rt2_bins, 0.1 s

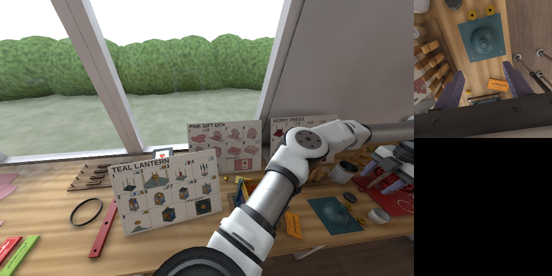R 459 -624 257, 0 0 -100, -100 2 0, 62. Base. Head -7 39. Camera 255 -10 674, 77 -9 -63, -12 -99 0

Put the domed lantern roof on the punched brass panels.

0 128 128 114 128 128 128 112 128 128 128 128 128
